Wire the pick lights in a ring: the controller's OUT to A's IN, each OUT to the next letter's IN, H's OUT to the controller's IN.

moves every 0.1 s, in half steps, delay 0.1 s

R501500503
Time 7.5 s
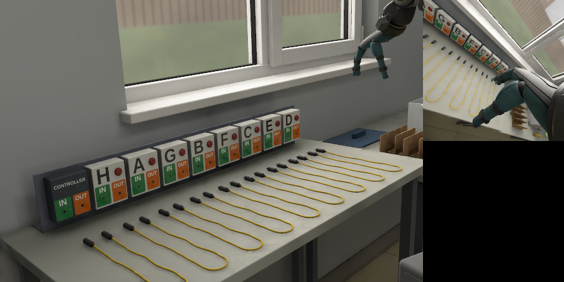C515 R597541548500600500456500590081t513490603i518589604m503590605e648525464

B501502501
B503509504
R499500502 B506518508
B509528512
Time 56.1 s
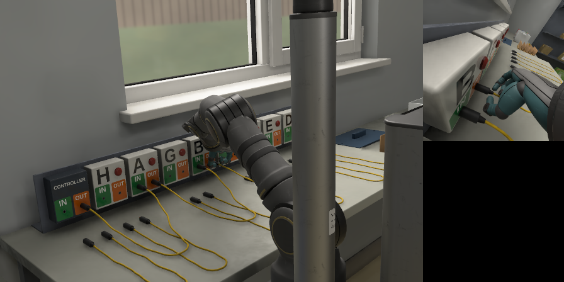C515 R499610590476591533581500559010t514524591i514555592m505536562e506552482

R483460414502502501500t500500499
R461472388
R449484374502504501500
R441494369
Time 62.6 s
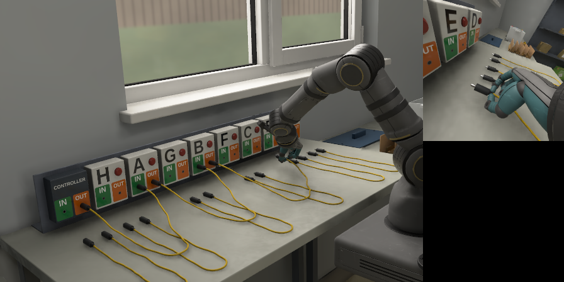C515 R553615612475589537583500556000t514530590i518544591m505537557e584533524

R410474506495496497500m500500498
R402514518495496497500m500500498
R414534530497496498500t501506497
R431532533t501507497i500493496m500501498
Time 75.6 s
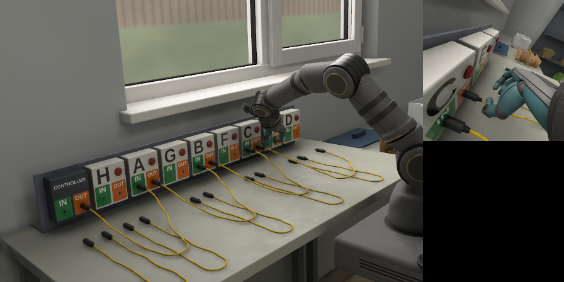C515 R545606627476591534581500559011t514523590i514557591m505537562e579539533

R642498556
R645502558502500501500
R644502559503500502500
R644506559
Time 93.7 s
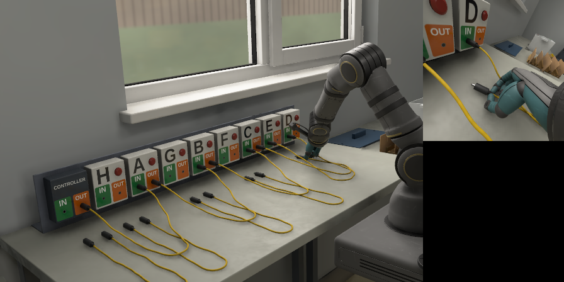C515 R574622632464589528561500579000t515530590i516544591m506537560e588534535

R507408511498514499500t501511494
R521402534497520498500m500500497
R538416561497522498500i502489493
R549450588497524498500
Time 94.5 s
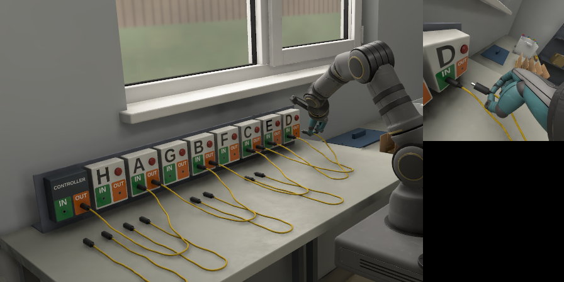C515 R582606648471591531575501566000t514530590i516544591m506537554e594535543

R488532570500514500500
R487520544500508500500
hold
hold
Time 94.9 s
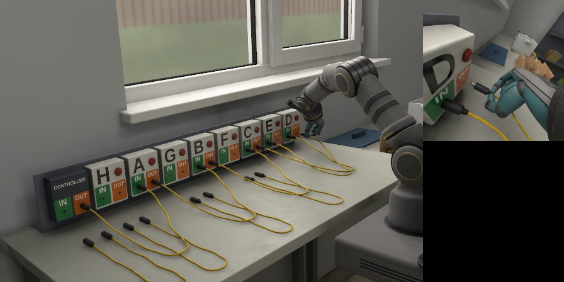C515 R581611660475591533581501559000t514530590i516544591m506538553e589545555

R498500503
hold
hold
R495498501
R491498504
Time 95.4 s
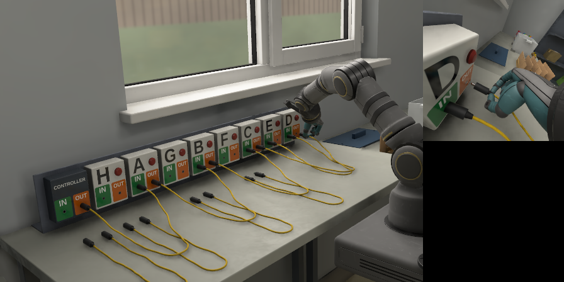C515 R581611661476591533581500559000t514530590i516544591m506538553e589546555

R489498507
R488498509
R490498513
R492496514
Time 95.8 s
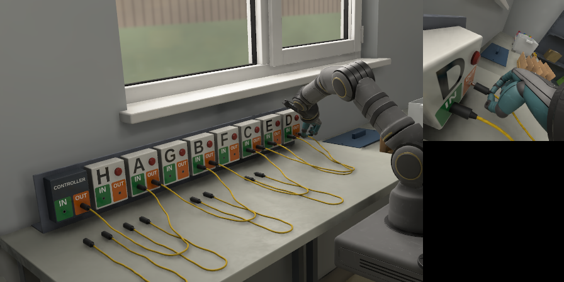C515 R580611662475591533581500559000t514530590i516544591m506538553e589547556

R490496517
R484496518
R479498520
R477498519
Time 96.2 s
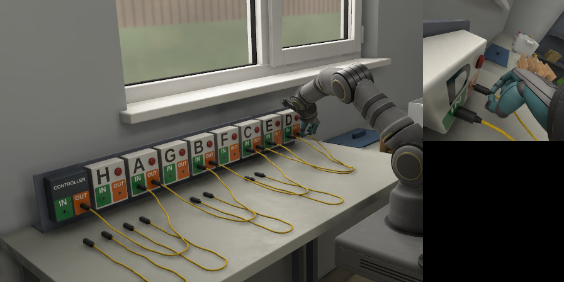C515 R579611664476591533581500559000t513530590i516544591m506538553e588549557

R479498515
hold
hold
hold
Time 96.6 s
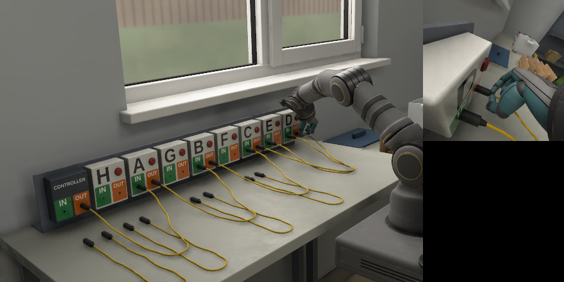C515 R578611665476591533581500558000t512531590i516544591m506538553e588551559

hold
R489498503t504509495i502491494
R494500499t503503498i500499498m500500503
R496500495t503495501i499508500m500498507
R501496491t503492502i499511500m499499506
R507480481t502491502i499511500
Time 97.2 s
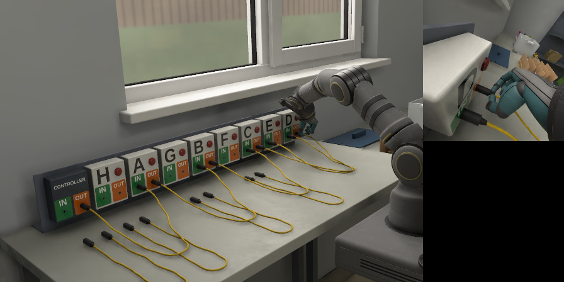C515 R577611665475591533581500559000t513530590i516547591m506537556e588550558

R511462467t501494500i499507500m500500502
R492456439t500498499i499502500m500500503
R467462412
R439478388500500500500i500499500e494444417
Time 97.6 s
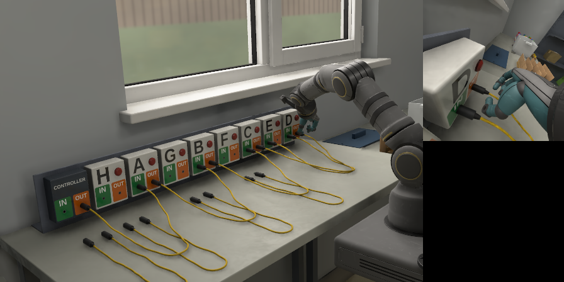C515 R577606659475591533581500559011t515523590i514557591m505536561e588543551

R425490377e494450414
R416498372502500501500e496458418
R414502373
R412504372502498501500
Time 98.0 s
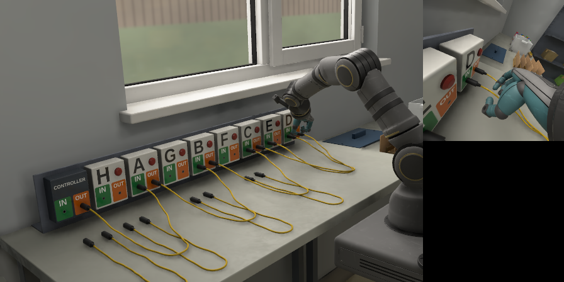C515 R568604643475591534581500559011t514523590i514556591m505536562e588537541

R412504372
R412502372
R412502372500498500500
R412502372502498501500
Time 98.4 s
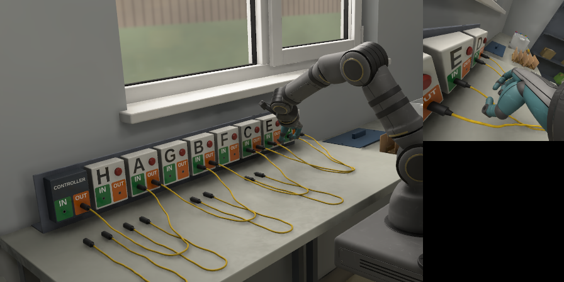C515 R554604624474590535580500560011t514523590i514556591m505536562e588533531

R411504373
R411502373
R413506374
R418520380502498501500
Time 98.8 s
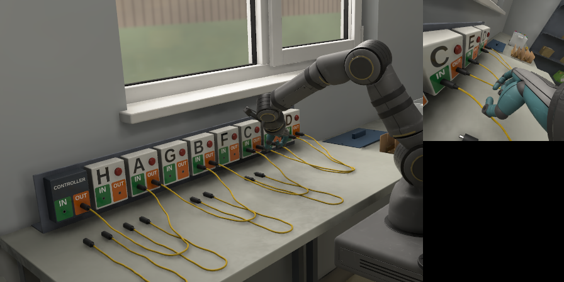C515 R541605604474590536580500560011t514523590i514556591m505536562e588532523

R425540392
R445556417
R463564445
R482550472
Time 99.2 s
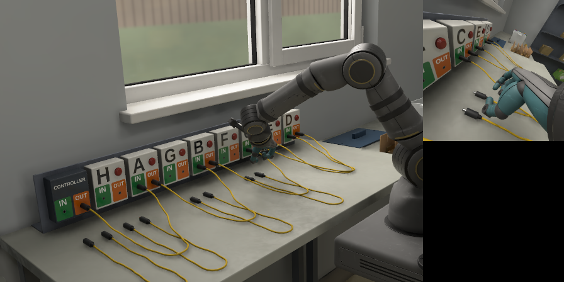C515 R529609587473589536579499561011t514523590i514556591m505536562e583533519

R491530488499498502500
hold
hold
hold
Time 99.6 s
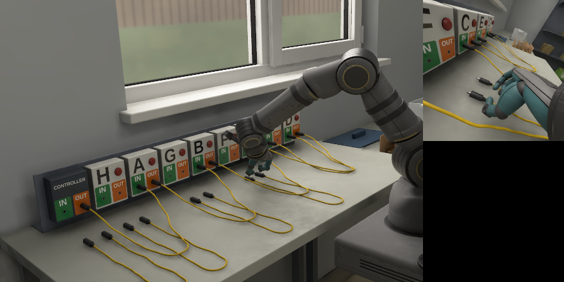C515 R526616583473589536579500561011t514523590i514556591m505536562e580535518

hold
R500510504
R496522507
R494532510
R494536510t500502500i500498500
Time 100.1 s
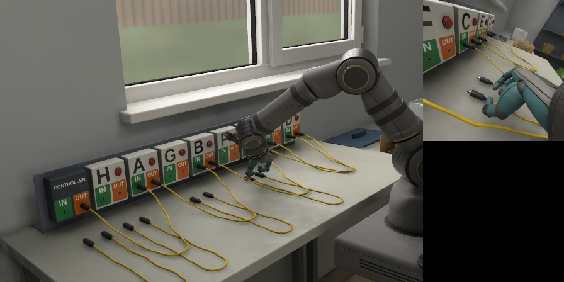C515 R526617584472589536579500562011t514523590i514556591m505536562e579536518

R495530509t500505500i500495500
R497524505
R498516503i500495500
Ri500495500
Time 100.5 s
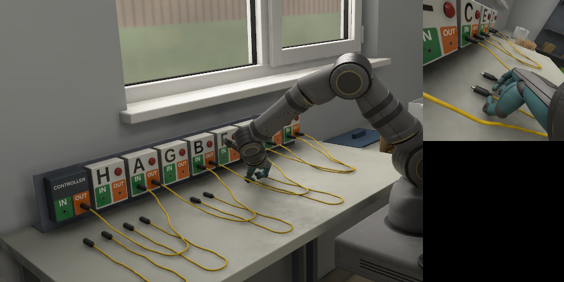C515 R525622585472589536579500561006t514526590i515553592m505536562e576538518

Rt500501500i500495500
Rt500501500i501495500
Rt500502500i501495500
Rt500503500i501495500
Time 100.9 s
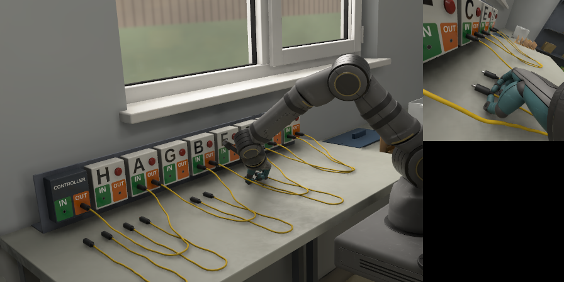C515 R525623585472589536579500561001t515528590i515547592m505536562e575539518

Rt500499500i500499500
Rt501504498i501497497m500500499
R502498501t501508496i501493495m500500497
R502484501t502511494i502491493
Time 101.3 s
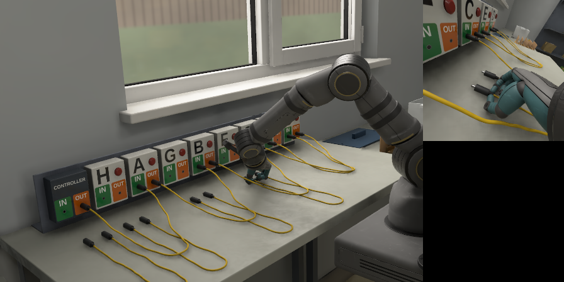C515 R525623585472589536579500562000t515528591i516545592m505536562e575539518

R498468503t501511495i501490494m500500497
R485448517498502499500m500500497
R471438536497504498500i502491495
R453442554497504498500i501490495m500500497
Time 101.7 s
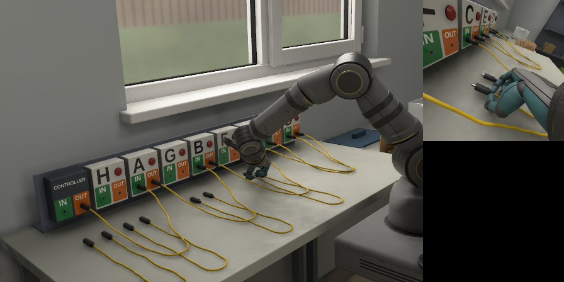C515 R524619585472589536579500561000t515530590i517544591m505536558e577538519

R443456566495504497500
R445474563497504498500
R454486552t502511495i502490494m500500498
R470494533498502499500
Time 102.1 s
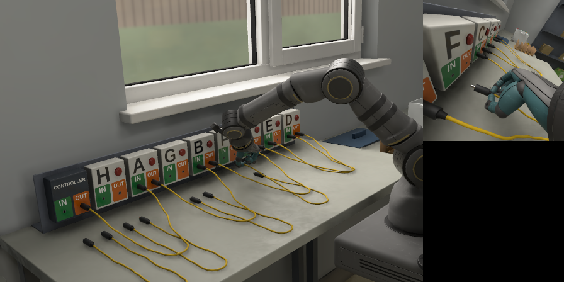C515 R517612594475591534580500559000t514530590i516544591m505536556e572542523

hold
Rm500501498
hold
hold
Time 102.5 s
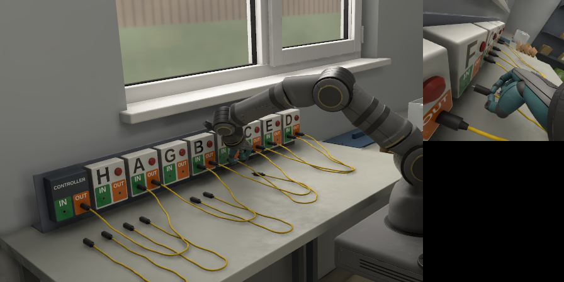C515 R513611598476591534581500559000t514530590i516544591m505537553e569546526

R501500503
hold
R498498508
R497498512
R493498515
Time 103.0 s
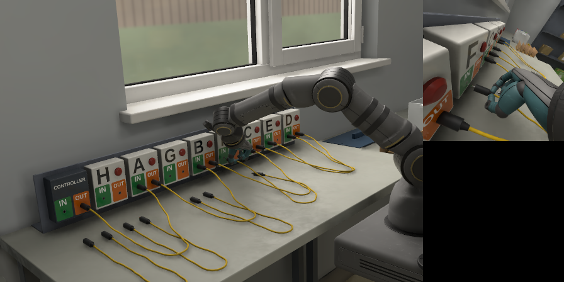C515 R513611598476591534581500559000t514530590i516544591m505537553e569546526

R493498515
R490498513
R488498512
R486498512
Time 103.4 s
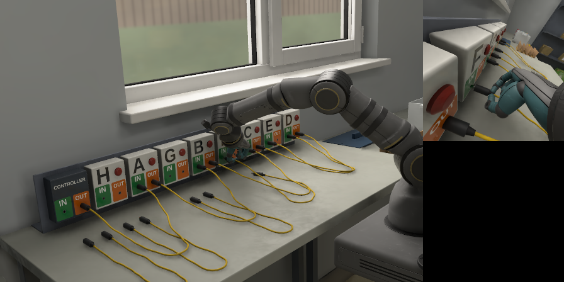C515 R512611600476591534581500559000t514530590i516544591m505537553e568548527

R482500515
R480500518
R480500521
hold
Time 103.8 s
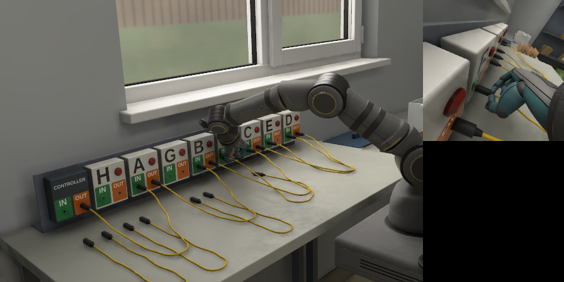C515 R510611602476591534581500558000t513530590i516544591m505537553e566550529

R487498513
hold
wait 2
R495500509
R498500503t502506496i501494496m500500502
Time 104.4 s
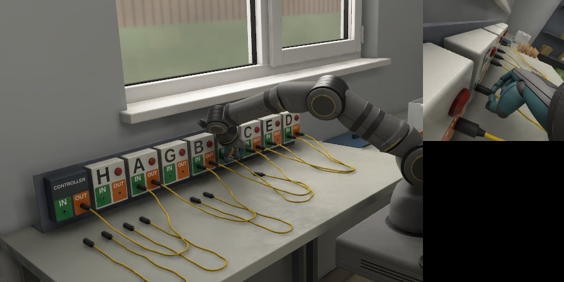C515 R509611602476591534581500558000t513531590i516545591m505537553e565552529

R503500499t502498500i500504499m500499506
R505496496t502493500i499510500m500500506
R512484491t502492501i499511501m500500504
R523470486t502492501i499509501m500500502
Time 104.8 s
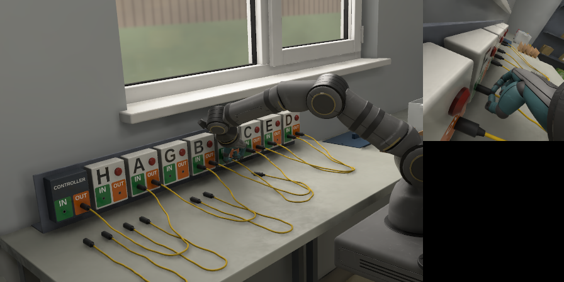C515 R509611601475591534581500559003t514528590i515550591m505537558e566550529

R545462476500500500500t500496500i499504500m500500504
R571462468502498501500t500499500
R595476464m500500503
R610496466503496502500i500499500
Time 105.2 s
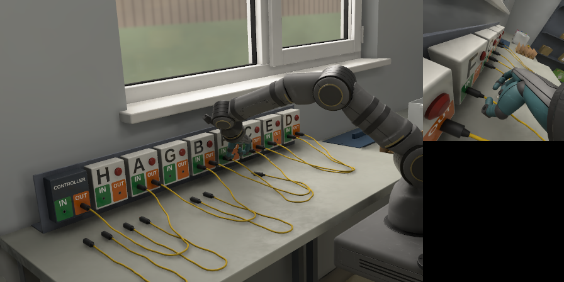C515 R514606599475591534581500559012t515522590i514556591m505537561e571544526

R605526470
R593550474503498502500
R565562481502498501500
R543560487501498503500
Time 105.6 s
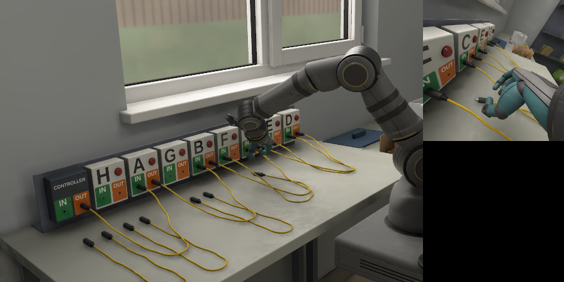C515 R530608594473590536580500560011t515523590i514556591m505537562e583534521

R523544493
hold
hold
hold
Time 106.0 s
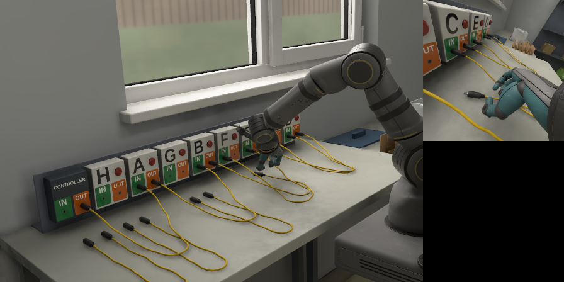C515 R535616592472589536579500561011t515523590i514556591m505537562e584533520

hold
hold
R499508513501484498500
R496518521501470498500
R495528527501456498500
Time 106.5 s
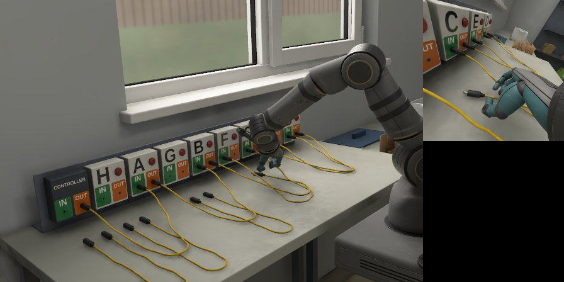C515 R535616592472589535578500562011t515523590i514556591m505537562e584533520

R494532525500454500500t500503500i500497500
R496532518500462500500t500505500i501495500
R498526511
R499518506500488500500i501495500
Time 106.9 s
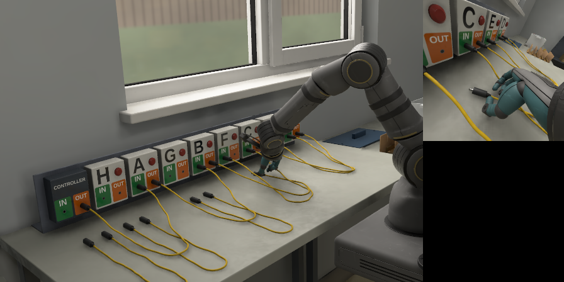C515 R534621595465589529563499578008t515524590i515554592m505537562e584533521

Rt500502500i500495500
Ri500495500
Rt500502500i500495500
Rt500503500i501495500
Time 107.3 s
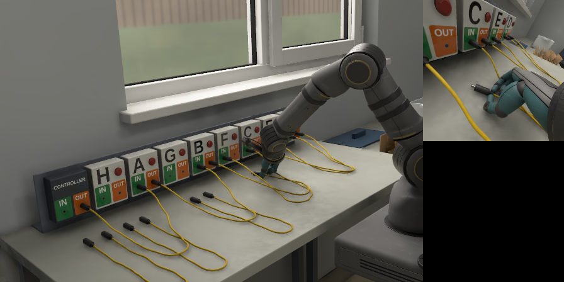C515 R534623596464589527559499581001t515528591i515547592m505537562e584533521

Rt500504500i501495500
Rt500502499i500498499
Rt501507497i501493496m500500498
R500498500t501511494i502489493m500500497
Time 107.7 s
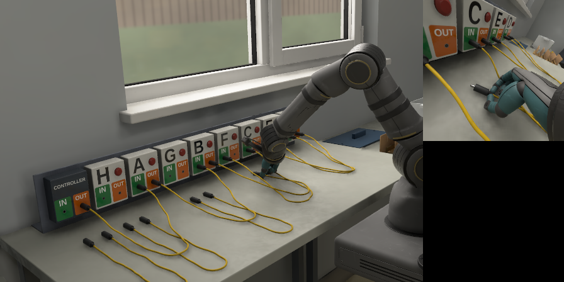C515 R534623596464589527559499581000t515529591i516545593m505537562e584533521

R500482500t501512494i502489493
R502460501m500500497
R506426506500504500500m500500497
R514402516498510499500
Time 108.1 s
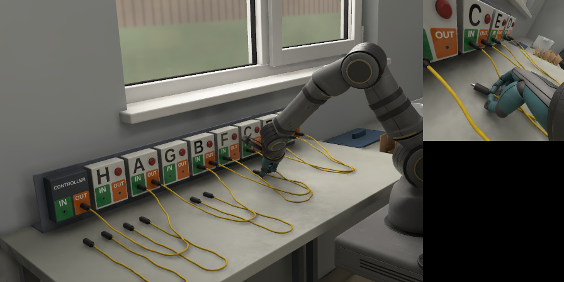C515 R533621596464589527559499581000t515530591i516544592m505537559e585533521

R534402540498514499500i502489493m500500497
R558418563497518498500
R578448587498518499500
R591472600498520499500m500500498
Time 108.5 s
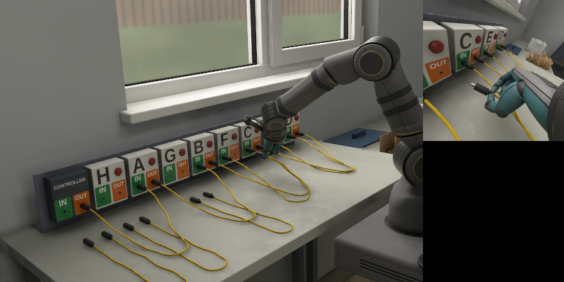C515 R537607600466589529563500577000t514530591i516543592m505537556e592529522

R597488606498520499500
R600498610499520497500
R595504614499520497500t502512494m500501499
R586512616499520497500
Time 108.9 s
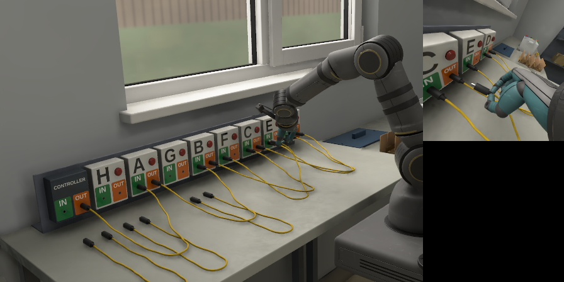C515 R553604618470590531572500570000t514530591i516543592m506537554e593530527

R562528617498520499500
R536540613498520499500
R511542598
R493534577498510499500
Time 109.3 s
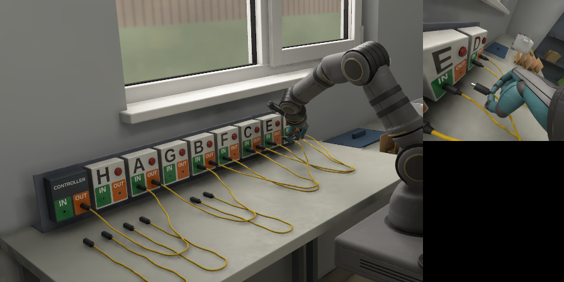C515 R563608635474591533579500561000t514530591i516543592m506538553e586537538

R490520548
R492510525
R497502510
R498500503502500501500
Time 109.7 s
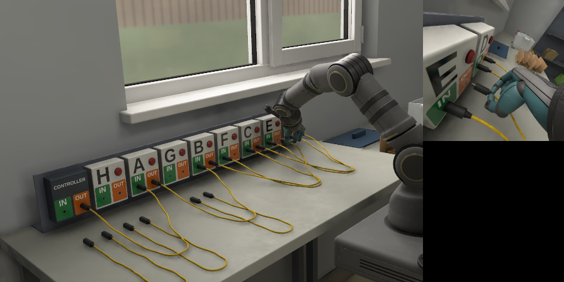C515 R561611643476591533581500559000t514530591i516543592m506538553e583541543

hold
hold
hold
R498500503
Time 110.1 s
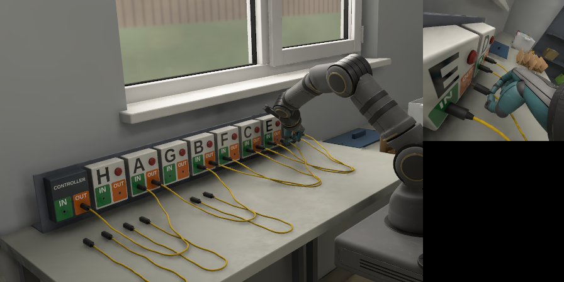C515 R561611643475591534581500559000t514530591i516543592m506538553e582541543

R494502506
R492502509
R492502509
R491498511
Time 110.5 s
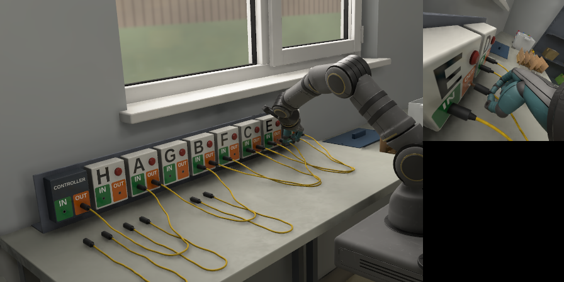C515 R560612644475591534581500559000t514530591i516543592m506538553e582542543

R490494513
R487492513
R481492516
R477496519
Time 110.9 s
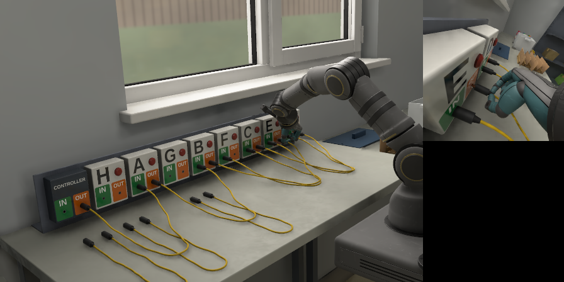C515 R559611645476591534581500559000t513530591i516544592m506538553e581543545

R476498520
R478500517
hold
hold
